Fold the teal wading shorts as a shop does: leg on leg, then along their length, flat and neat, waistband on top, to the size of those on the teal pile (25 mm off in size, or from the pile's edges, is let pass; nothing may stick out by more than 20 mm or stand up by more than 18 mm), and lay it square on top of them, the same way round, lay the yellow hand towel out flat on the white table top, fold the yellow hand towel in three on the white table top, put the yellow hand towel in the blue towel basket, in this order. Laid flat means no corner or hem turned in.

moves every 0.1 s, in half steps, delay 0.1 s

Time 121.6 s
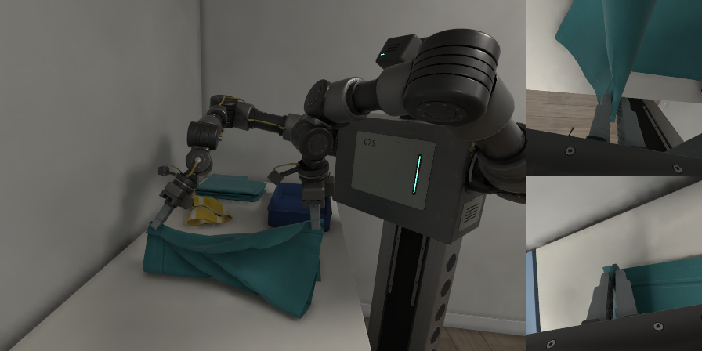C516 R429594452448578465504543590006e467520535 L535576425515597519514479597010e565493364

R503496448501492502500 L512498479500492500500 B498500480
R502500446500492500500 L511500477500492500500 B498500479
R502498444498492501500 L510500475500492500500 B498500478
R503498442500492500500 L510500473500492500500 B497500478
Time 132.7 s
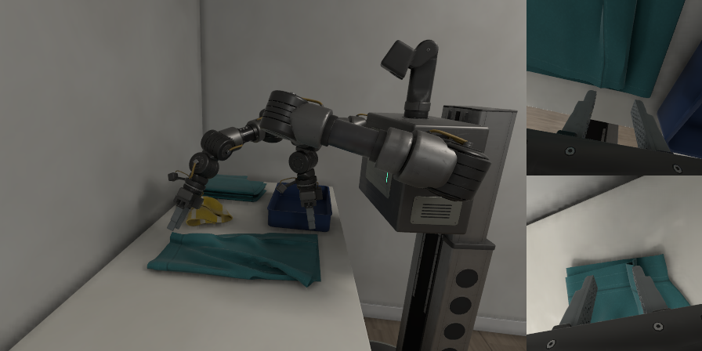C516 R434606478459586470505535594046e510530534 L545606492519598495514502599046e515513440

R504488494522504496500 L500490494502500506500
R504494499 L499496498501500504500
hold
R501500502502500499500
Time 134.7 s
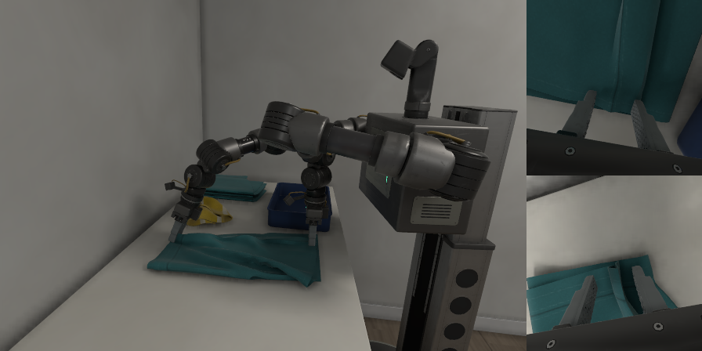C516 R434616480462592495511510599046e513537514 L545619487500600500513500599046e514521442

hold
hold
hold
L502504499
L502508499
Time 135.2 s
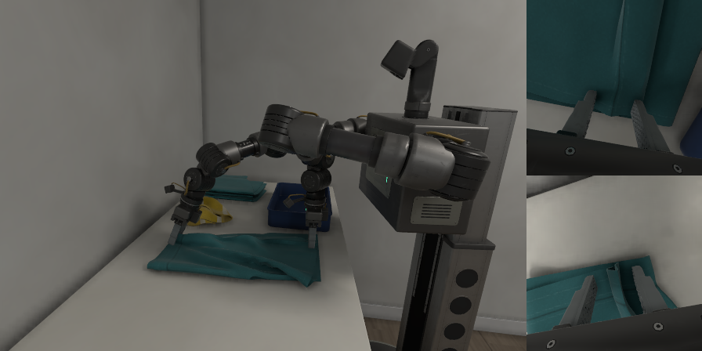C516 R434618480462592495511510599046e514539513 L544620486500600500513500599046e513522442

L500508500
hold
hold
hold
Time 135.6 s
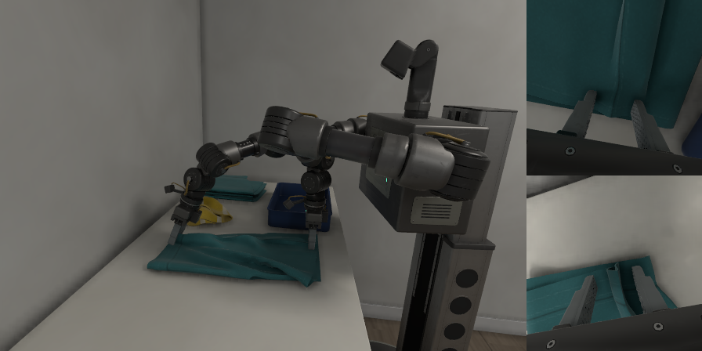C516 R434618480462592495511510599046e514539513 L544621486500600500513500599046e513523443

L500502500
L500504500
hold
hold
L500502500
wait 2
R501500502500500500489 L501500504500500500490
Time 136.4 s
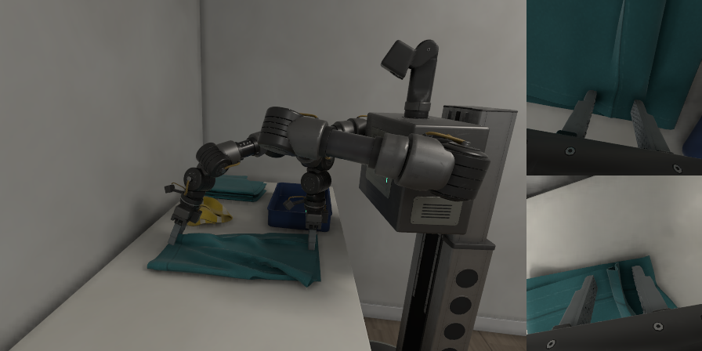C516 R434618480462592495511510599046e514539513 L545622486500600500513500599046e513523443

L501500508
L501500508
L502502506500500500497
L501502502
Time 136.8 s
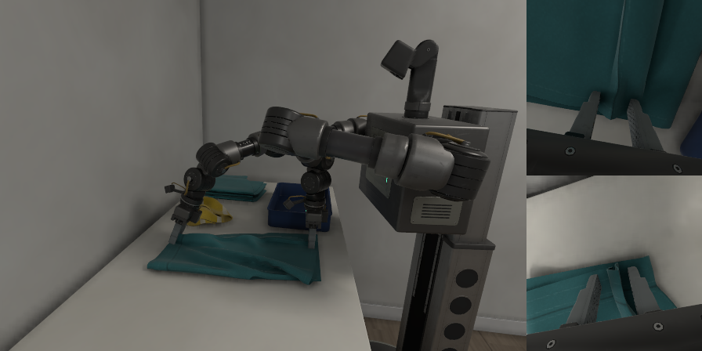C516 R434618481462592495511510599035e513538513 L545622487500600500513500599036e514523444

hold
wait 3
R501500502500500500489 L501500504500500500490
L501500508
L501500510
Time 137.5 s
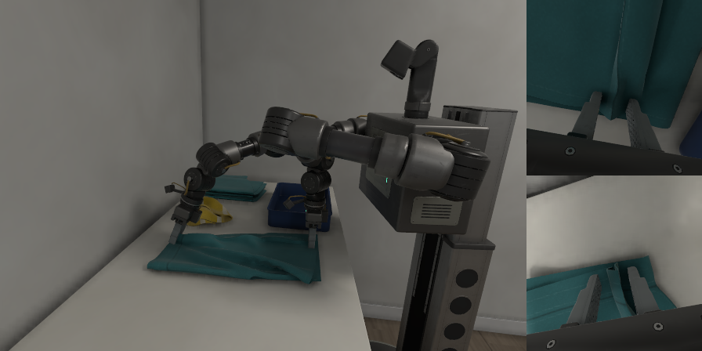C516 R434618481462592495511510599035e513538513 L545622488500600500513500599033e514523444

hold
hold
hold
hold
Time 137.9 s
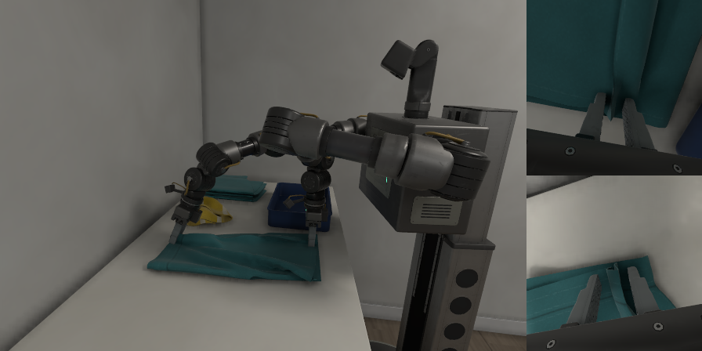C516 R434618481462592495511510599035e513538514 L545622489500600500513500599023e514523445

hold
L500502500
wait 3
R501500502500500500490 L501500504500500500490e505494507
L501500508
